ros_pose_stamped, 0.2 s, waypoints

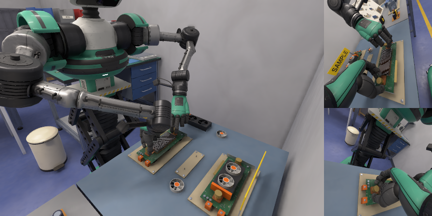R 407 -78 53, 0 1 -100, -87 49 1, 27, tips 14 26 124, 23 67 125, 6 68 125, -10 40 66, -21 39 60. L 401 86 54, -1 0 -100, -60 80 1, 25, tips 15 -27 125, 24 -67 126, 6 -67 125, -10 -40 66, -21 -39 59. Base. Camera 753 -405 471, -57 67 -47, 76 66 1
right_pose: {position: {x: 0.4066, y: -0.0777, z: 0.0527}, orientation: {x: 0.503, y: -0.864, z: -0.004, w: 0.000}}
right_gripper: {position: 0.0265}
right_thumb: {thumb_x: 0.0144, thumb_y: 0.0261, thumb_z: 0.1242}
right_index: {index_x: 0.0235, index_y: 0.0675, index_z: 0.1253}
right_middle: {middle_x: 0.0059, middle_y: 0.0678, middle_z: 0.1250}
right_ring: {ring_x: -0.0098, ring_y: 0.0401, ring_z: 0.0660}
right_little: {little_x: -0.0210, little_y: 0.0387, little_z: 0.0598}
left_pose: {position: {x: 0.4012, y: 0.0861, z: 0.0536}, orientation: {x: 0.313, y: -0.950, z: -0.003, w: 0.004}}
left_gripper: {position: 0.0253}
left_thumb: {thumb_x: 0.0151, thumb_y: -0.0268, thumb_z: 0.1247}
left_index: {index_x: 0.0236, index_y: -0.0672, index_z: 0.1255}
left_middle: {middle_x: 0.0063, middle_y: -0.0670, middle_z: 0.1254}
left_ring: {ring_x: -0.0098, ring_y: -0.0404, ring_z: 0.0661}
left_little: {little_x: -0.0210, little_y: -0.0394, little_z: 0.0594}
base: {forward: 0.0000, left: 0.0000, turn_left: 0.000}

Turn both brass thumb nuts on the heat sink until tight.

right_pose: {position: {x: 0.4066, y: -0.0782, z: 0.0527}, orientation: {x: 0.650, y: -0.760, z: -0.002, w: -0.001}}
right_gripper: {position: 0.0264}
right_thumb: {thumb_x: 0.0145, thumb_y: 0.0260, thumb_z: 0.1242}
right_index: {index_x: 0.0234, index_y: 0.0671, index_z: 0.1253}
right_middle: {middle_x: 0.0062, middle_y: 0.0680, middle_z: 0.1249}
right_ring: {ring_x: -0.0098, ring_y: 0.0400, ring_z: 0.0659}
right_little: {little_x: -0.0218, little_y: 0.0397, little_z: 0.0589}
left_pose: {position: {x: 0.4016, y: 0.0861, z: 0.0533}, orientation: {x: 0.481, y: -0.877, z: -0.003, w: 0.000}}
left_gripper: {position: 0.0250}
left_thumb: {thumb_x: 0.0153, thumb_y: -0.0268, thumb_z: 0.1247}
left_index: {index_x: 0.0235, index_y: -0.0665, index_z: 0.1255}
left_middle: {middle_x: 0.0062, middle_y: -0.0667, middle_z: 0.1253}
left_ring: {ring_x: -0.0098, ring_y: -0.0404, ring_z: 0.0662}
left_little: {little_x: -0.0207, little_y: -0.0394, little_z: 0.0594}
base: {forward: 0.0004, left: 0.0003, turn_left: 0.000}
